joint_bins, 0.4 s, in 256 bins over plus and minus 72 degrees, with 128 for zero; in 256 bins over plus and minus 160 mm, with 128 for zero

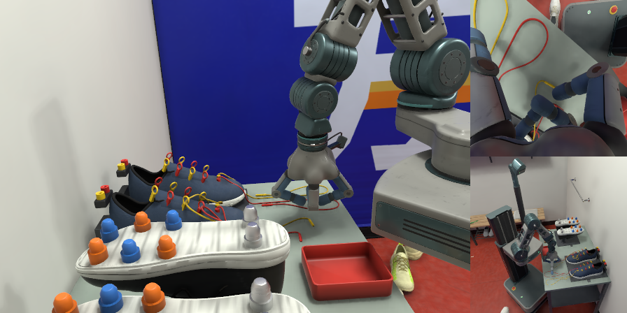R joints 35 -105 24 136 7 23 -65, 319 132 34, 8 -9 -99, -67 74 -12, 89, tips 0 -126 136, 21 0 124, 0 -18 106, -20 0 124. Torso joints 573. Base. Camera -122 708 433, 72 -60 -34, -66 -75 -7

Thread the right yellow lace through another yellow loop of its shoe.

128 128 128 128 128 128 128 133 128 128 128 128 128 128 128 126 124 128 128 128 128 128 128 128
